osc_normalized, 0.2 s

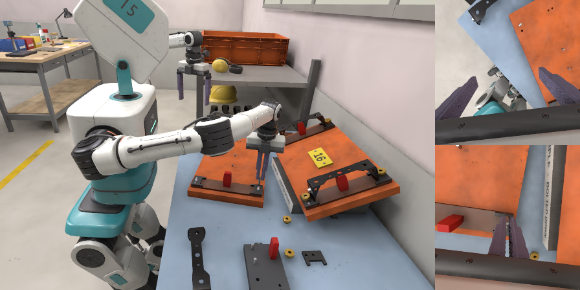R 535 -24 941, 0 0 -100, 98 -22 0, 7. L 271 330 1109, 0 0 -100, 87 -50 0, 128. Base. Camera 328 -824 1497, 5 88 -47, 100 -3 4

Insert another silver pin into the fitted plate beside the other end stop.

[0.001, -0.002, -0.035, 0.000, 0.000, 0.000, 0.99, 0.000, 0.000, 0.000, 0.000, 0.000, 0.000, -1.00, 0.000, 0.000, 0.000]
